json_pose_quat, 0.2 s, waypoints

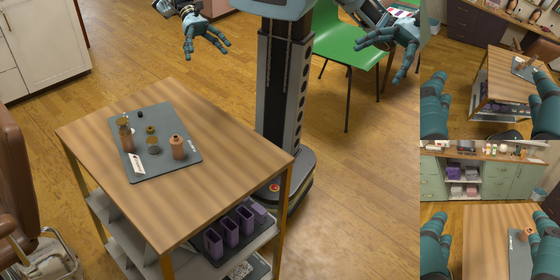R 394 -25 1053, 44 78 -43, 89 -43 15, 112, tips 19 -66 131, 19 66 131, -19 66 131, -19 -66 131. L 321 465 1121, 80 -40 -46, -25 -90 34, 112, tips 19 66 131, 19 -66 131, -19 -66 131, -19 66 131. Base. Camera 1267 643 1647, -59 -46 -66, -58 81 -5
{"right": {"position": [0.394, -0.025, 1.053], "rotation": [0.230, -0.694, -0.484, -0.481], "gripper": 0.112, "thumb": [0.019, -0.066, 0.131], "index": [0.019, 0.066, 0.131], "middle": [-0.019, 0.066, 0.131], "ring": [-0.019, -0.066, 0.131]}, "left": {"position": [0.321, 0.465, 1.121], "rotation": [0.217, 0.853, -0.028, 0.474], "gripper": 0.112, "thumb": [0.019, 0.066, 0.131], "index": [0.019, -0.066, 0.131], "middle": [-0.019, -0.066, 0.131], "ring": [-0.019, 0.066, 0.131]}, "base": [0.000, 0.000, 0.000]}

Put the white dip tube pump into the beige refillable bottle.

{"right": {"position": [0.401, -0.032, 1.054], "rotation": [0.227, -0.698, -0.482, -0.478], "gripper": 0.094, "thumb": [0.019, -0.054, 0.131], "index": [0.019, 0.054, 0.131], "middle": [-0.019, 0.054, 0.131], "ring": [-0.019, -0.054, 0.131]}, "left": {"position": [0.346, 0.464, 1.122], "rotation": [0.229, 0.844, -0.008, 0.486], "gripper": 0.094, "thumb": [0.019, 0.054, 0.131], "index": [0.019, -0.054, 0.131], "middle": [-0.019, -0.054, 0.131], "ring": [-0.019, 0.054, 0.131]}}
